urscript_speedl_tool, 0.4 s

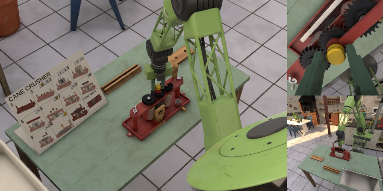R 71 1312 1226, 0 100 0, 97 0 26, 34. Base. Camera 1499, 0 74 67, 100 -1 0

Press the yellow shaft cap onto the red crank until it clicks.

speedl(in_tool([0.000, 0.001, -0.076, 0.00, 0.00, 0.00]), a=5)
rq_move(108)
set_base([0.000, 0.000, 0.000])
